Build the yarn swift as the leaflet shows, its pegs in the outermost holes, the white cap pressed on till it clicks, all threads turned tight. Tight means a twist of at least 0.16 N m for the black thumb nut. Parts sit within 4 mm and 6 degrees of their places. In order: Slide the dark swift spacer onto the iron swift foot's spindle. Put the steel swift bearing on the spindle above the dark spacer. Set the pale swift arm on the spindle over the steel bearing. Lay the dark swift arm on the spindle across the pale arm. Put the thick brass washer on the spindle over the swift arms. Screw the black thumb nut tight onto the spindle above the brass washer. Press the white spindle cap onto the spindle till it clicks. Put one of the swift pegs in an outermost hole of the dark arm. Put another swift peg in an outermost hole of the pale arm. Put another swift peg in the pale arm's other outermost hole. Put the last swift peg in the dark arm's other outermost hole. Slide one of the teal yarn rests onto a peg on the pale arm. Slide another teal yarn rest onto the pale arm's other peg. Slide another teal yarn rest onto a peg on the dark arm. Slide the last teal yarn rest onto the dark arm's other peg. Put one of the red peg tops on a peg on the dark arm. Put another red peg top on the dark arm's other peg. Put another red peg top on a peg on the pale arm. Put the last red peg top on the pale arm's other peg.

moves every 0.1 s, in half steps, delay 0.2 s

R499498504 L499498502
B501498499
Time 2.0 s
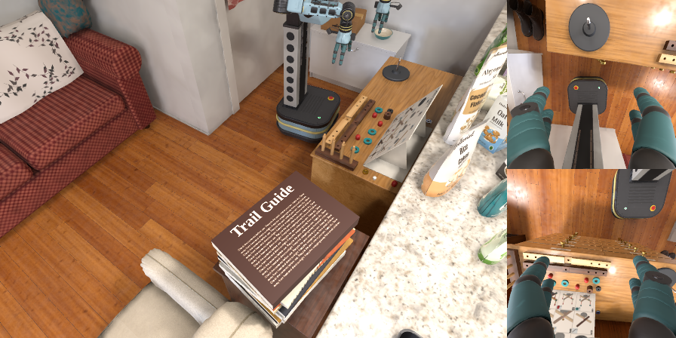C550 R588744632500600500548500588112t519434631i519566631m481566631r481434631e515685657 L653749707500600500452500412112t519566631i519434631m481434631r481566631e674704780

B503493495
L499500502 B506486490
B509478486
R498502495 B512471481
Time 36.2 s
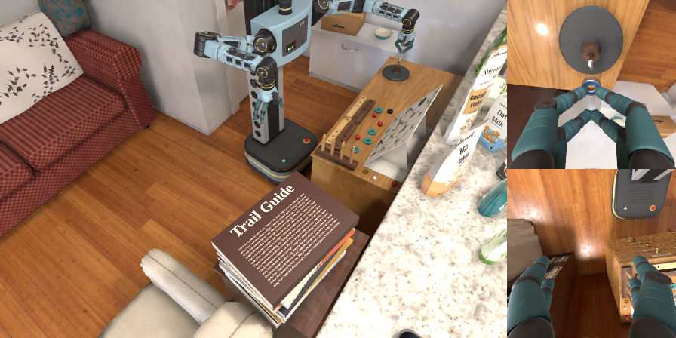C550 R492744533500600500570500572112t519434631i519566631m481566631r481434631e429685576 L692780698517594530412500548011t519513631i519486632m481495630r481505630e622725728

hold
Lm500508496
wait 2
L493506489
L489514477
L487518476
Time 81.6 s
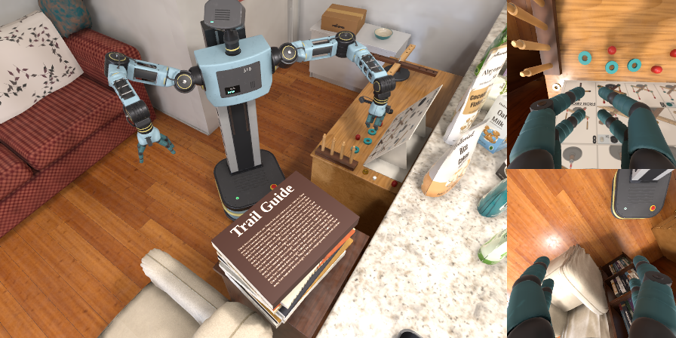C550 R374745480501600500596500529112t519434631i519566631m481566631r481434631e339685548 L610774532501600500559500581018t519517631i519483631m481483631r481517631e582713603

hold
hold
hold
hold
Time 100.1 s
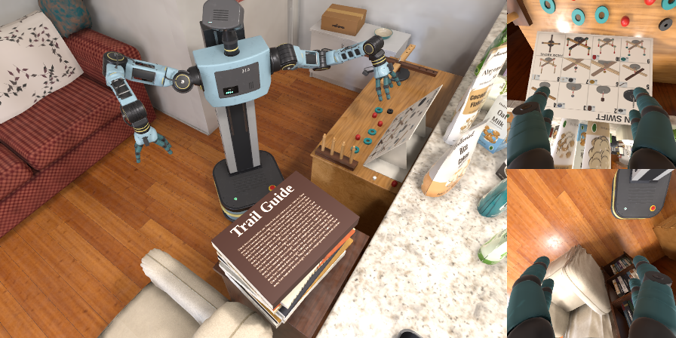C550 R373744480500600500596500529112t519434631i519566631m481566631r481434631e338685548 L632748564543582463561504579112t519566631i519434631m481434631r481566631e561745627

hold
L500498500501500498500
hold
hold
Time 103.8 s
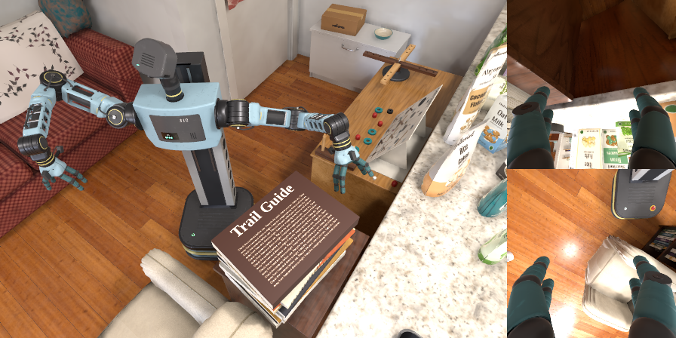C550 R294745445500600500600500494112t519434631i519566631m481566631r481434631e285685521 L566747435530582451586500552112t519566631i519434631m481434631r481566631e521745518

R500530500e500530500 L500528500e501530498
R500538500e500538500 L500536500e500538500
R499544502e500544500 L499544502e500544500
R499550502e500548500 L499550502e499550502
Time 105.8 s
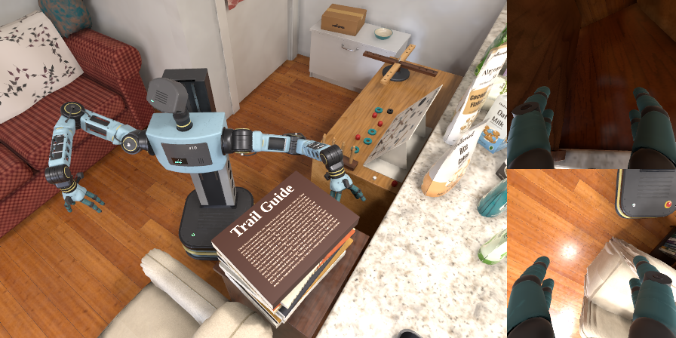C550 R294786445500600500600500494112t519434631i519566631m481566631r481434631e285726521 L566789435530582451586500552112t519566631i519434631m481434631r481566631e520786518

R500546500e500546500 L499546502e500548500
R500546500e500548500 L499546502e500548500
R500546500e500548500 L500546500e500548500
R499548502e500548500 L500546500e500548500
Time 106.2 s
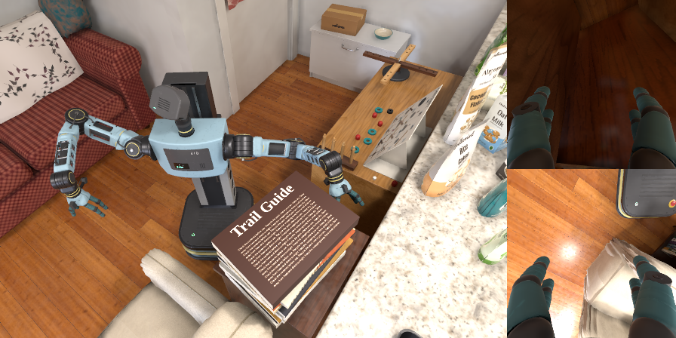C550 R294795445500600500600500494112t519434631i519566631m481566631r481434631e285734521 L566797435530582451586500552112t519566631i519434631m481434631r481566631e520795518

R499548502e500548500 L499546502e500548500
R499546502e500548500 L499546502e500548500
R500546500e500548500 L499546502e500546500
R500546500e500546500 L500546500e500546500
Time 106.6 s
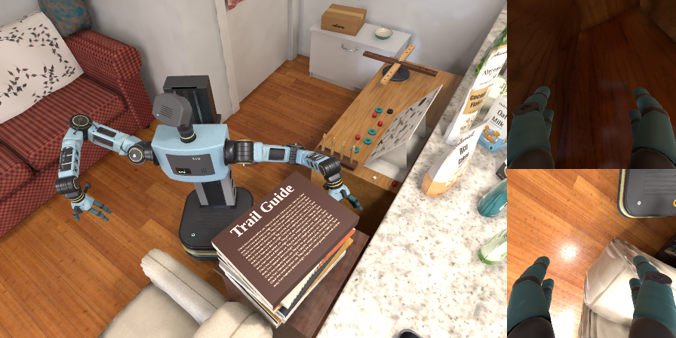C550 R294804445500600500600500494112t519434631i519566631m481566631r481434631e285743521 L566806435530582451586500552112t519566631i519434631m481434631r481566631e520803518

R499546502e500546500 L500544500e500546500
R499548502e500546500 L500546500e500546500
R499546502e500546500 L499546502e500546500
R500544500e500546500 L499546502e500546500
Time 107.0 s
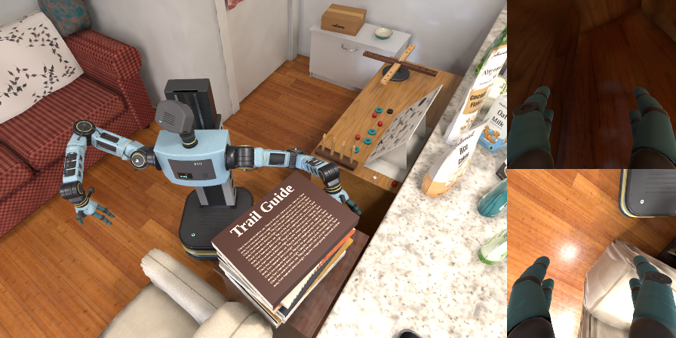C550 R294812445500600500600500494112t519434631i519566631m481566631r481434631e285751521 L566814435530582451586500552112t519566631i519434631m481434631r481566631e520812518

R500544500e500546500 L499546502e500546500
R500546500e500546500 L500546500e500546500
R499548502e500546500 L500546500e500546500
R499546502e500546500 L500544500e500546500
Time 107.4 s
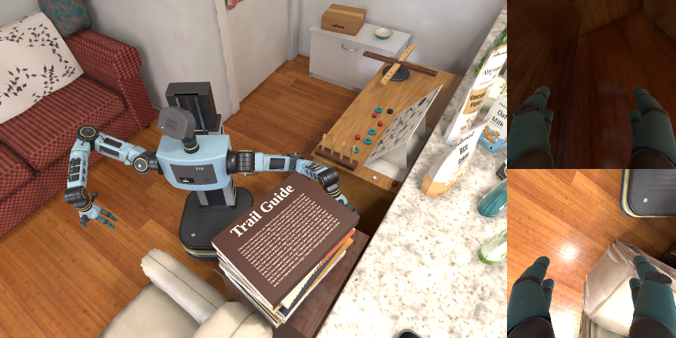C550 R294820445500600500600500494112t519434631i519566631m481566631r481434631e285760521 L566823435530582451586500552112t519566631i519434631m481434631r481566631e520820518

R499544502e500546500 L499544502e500546500
R500544500e500546500 L499544502e500546500
R500544500e500546500 L499544502e500546500
R500546500e500546500 L500544500e500546500
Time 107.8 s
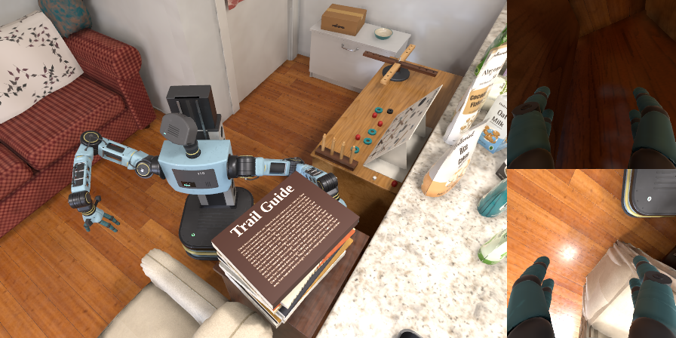C550 R294829445500600500600500494112t519434631i519566631m481566631r481434631e285768521 L566831435530582451586500552112t519566631i519434631m481434631r481566631e520828518

R499546502e500546500 L500544500e500546500
R499546502e500546500 L500544500e500546500
R500542500e500546500 L499542502e502544501
R500538500e502546501 L499538502e503544499
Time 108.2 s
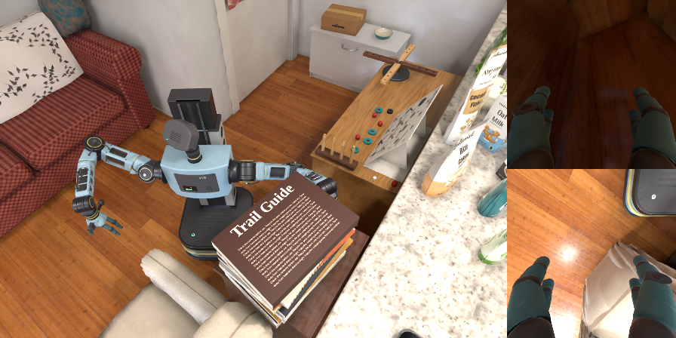C550 R294837445500600500600500494112t519434631i519566631m481566631r481434631e285777521 L566839435530582451586500552112t519566631i519434631m481434631r481566631e520837518

R500532500e502542501 L500532500e503540497
R499524502e502530501 L500524500e503530497
R499516502e500518500 L500514500e501518498
hold
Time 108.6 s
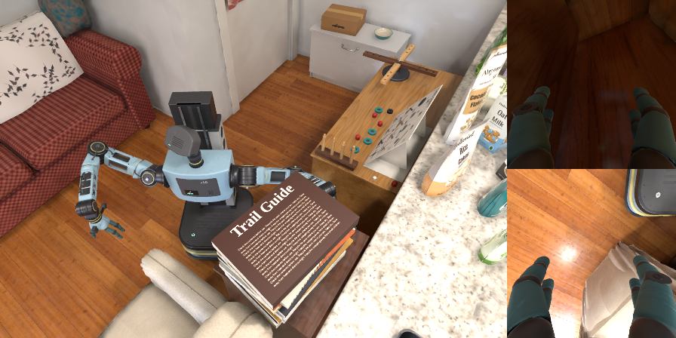C550 R294843445500600500600500494112t519434631i519566631m481566631r481434631e285784521 L566846435530582451586500552112t519566631i519434631m481434631r481566631e521844518

hold
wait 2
R500504500 L499504502
R500510500e500510500 L499512502e499510502
R500522500e500522500 L500522500e500522500
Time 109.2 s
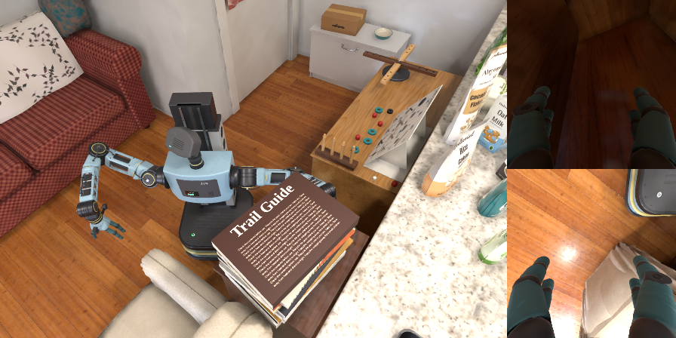C550 R294844445500600500600500494112t519434631i519566631m481566631r481434631e285785521 L566846435530582451586500552112t519566631i519434631m481434631r481566631e521845518

R499534502e500536500 L500534500e502536501
R499546502e500544500 L500544500e500546500
R499556502e500550500 L499556502e497552503
R500558500e498550499 L500558500e497552503
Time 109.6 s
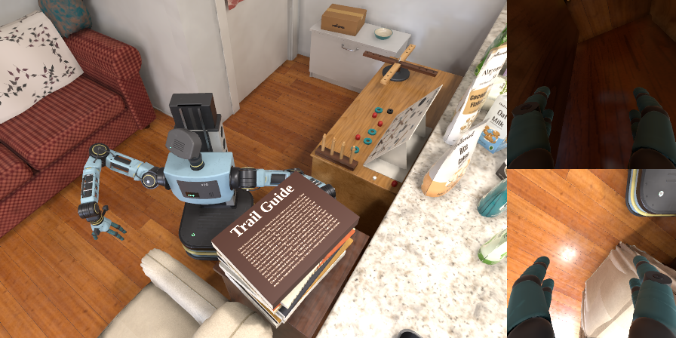C550 R294849445500600500600500494112t519434631i519566631m481566631r481434631e285790521 L566851435530582451586500552112t519566631i519434631m481434631r481566631e521850518

R500554500e500548500 L500554500e497550501
R500548500e500548500 L500548500e500548500
R500548500e500548500 L499548502e500548500
R500546500e500548500 L499546502e500548500
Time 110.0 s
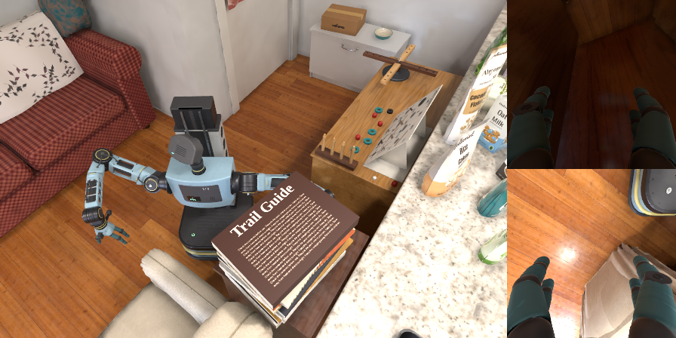C550 R294859445500600500600500494112t519434631i519566631m481566631r481434631e285799521 L566861435530582451586500552112t519566631i519434631m481434631r481566631e520860518

R500548500e500548500 L499546502e500548500
R499550502e500548500 L500548500e500548500
R499548502e500548500 L500548500e500548500
R499546502e500548500 L500546500e500546500
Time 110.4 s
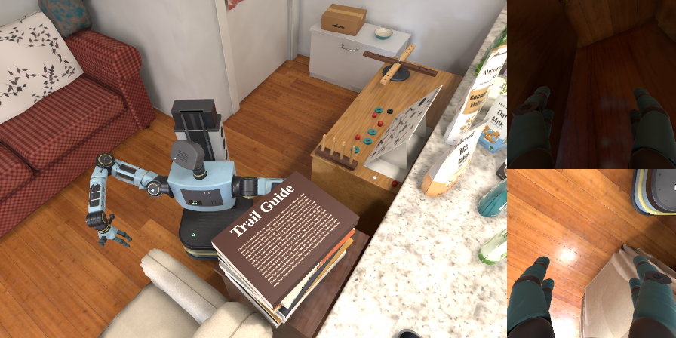C550 R294868445500600500600500494112t519434631i519566631m481566631r481434631e285808521 L566870435530582451586500552112t519566631i519434631m481434631r481566631e520868518

R500546500e500546500 L499546502e500546500
R500544500e500546500 L499544502e500546500
R500544500e500546500 L500544500e500546500
R500544500e500546500 L500544500e501546498
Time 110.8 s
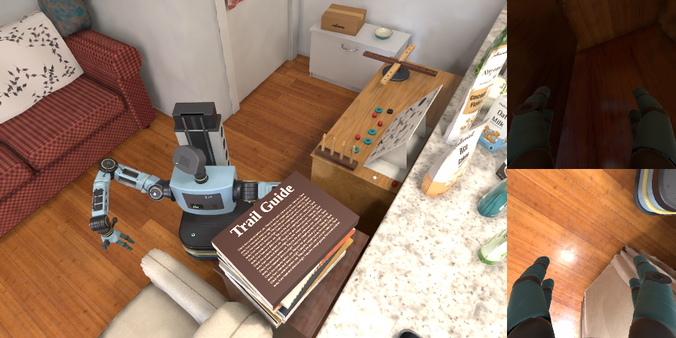C550 R294876445500600500600500494112t519434631i519566631m481566631r481434631e285817521 L566879435530582451586500552112t519566631i519434631m481434631r481566631e520877518

R500548500e500546500 L500546500e500546500
R500548500e500546500 L500546500e500546500
R499546502e500546500 L500544500e500546500
R499544502e500546500 L500542500e500546500
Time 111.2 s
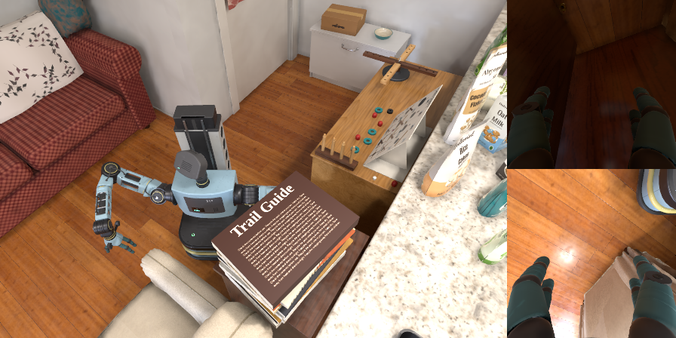C550 R294885445500600500600500494112t519434631i519566631m481566631r481434631e285825521 L566887435530582451586500552112t519566631i519434631m481434631r481566631e520885518

R500540500e502546501 L499538502e503544499
R500532500e502544501 L499532502e505540498
R500520500e502530501 L500520500e503528497
hold
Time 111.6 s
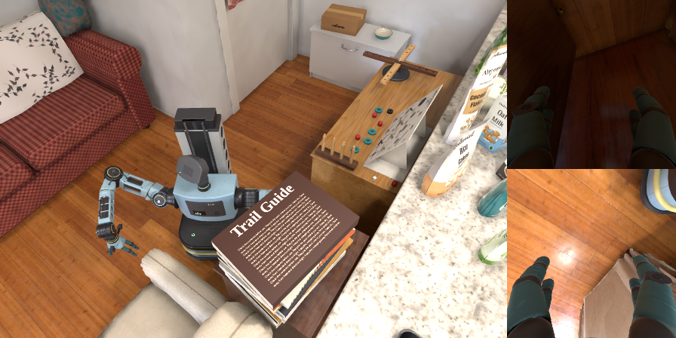C550 R294892445500600500600500494112t519434631i519566631m481566631r481434631e285833521 L566895435530582451586500552112t519566631i519434631m481434631r481566631e521893518

hold
hold
L494524500504508501500t500489500i500510500m500511500r500489500
L490546499507518505500t500488500i500512500m500512500r500488500
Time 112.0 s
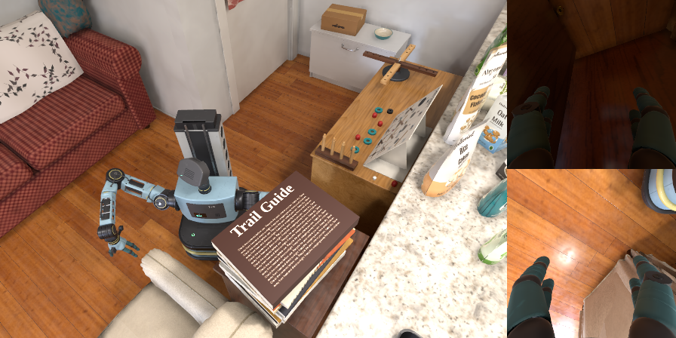C550 R294894445500600500600500494112t519434631i519566631m481566631r481434631e285835521 L566896435530582451586500552112t519566631i519434631m481434631r481566631e521895517

L484570497511528506500t500490499m500511499r500489499
L483582494514534507500t500490499i500509499m500511499r500490499
L481590493516536508500t500489498i500510499m500512498r500489499
L480592495517538506500t500488492i500510497m500513492r500488494
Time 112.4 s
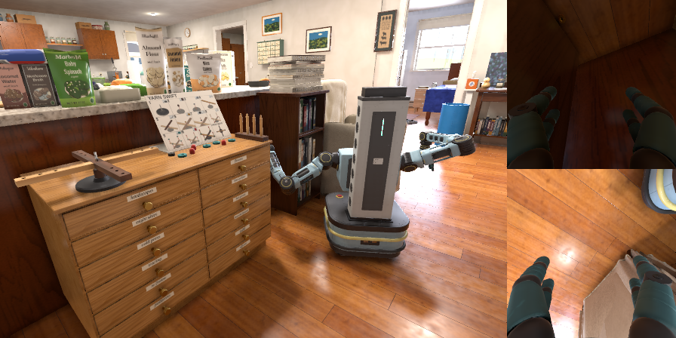C520 R779663680500600500401500515112t519434631i519566631m481566631r481434631e782604604 L511674713482585550406500467091t519553631i519446632m481446631r481554631e548665625

L522594504482538497500t500485485i500511490m500516486r500487488
L522594504484538498500t500485484i500516484m500516484r500483483
L521594506482538497500t500488487i500515483m500512486r500486485
L521592506482538499500t500495494i500512487m500505493r500490489
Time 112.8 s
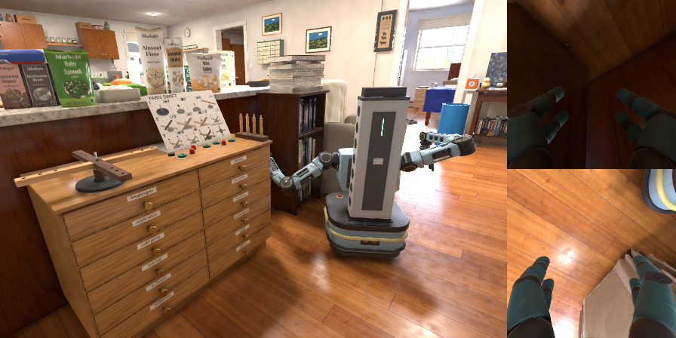C520 R779663680500600500401500515112t519434631i519566631m481566631r481434631e782604604 L515692714495590542400499490060t519535620i519459626m481464622r481538624e549666625

L521592506483538502500t500497497i500504494m500503496r500497495
L522592504483538502500t500499499i500503497m500502498r500498498e489490518
L522592504482538504500t500498499i500502500m500503499r500498500e488488522
L524592504482538504500t500496498i500506498m500506498r500494498
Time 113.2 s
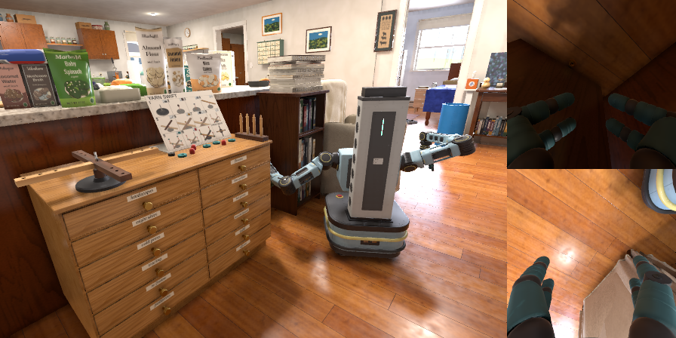C520 R779663680500600500401500515112t519434631i519566631m481566631r481434631e782604604 L519709715505595532401500515038t519526611i519473612m481473611r481526611e547665628

L523592506484536506500t500500499i500501499m500500499r500500499
L523590506486536507500t500501500i500499499
L521588506486536507500t500502501
L519582505488534507500
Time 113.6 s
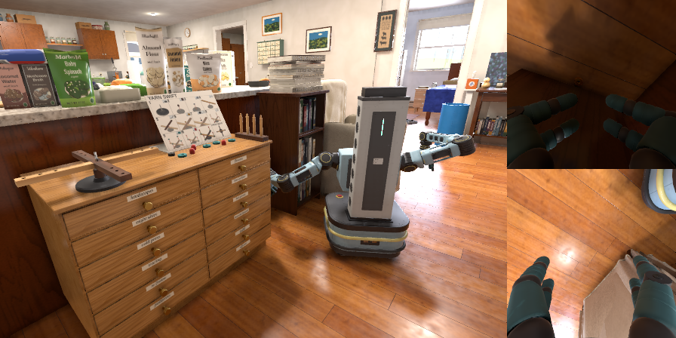C520 R779663680500600500401500515112t519434631i519566631m481566631r481434631e782604604 L524726716508598520407500538032t519524609i519476610m481476610r481524610e545664635

L515568504490528508500
L514552504492522506500
L508530502
L504512501498506501500
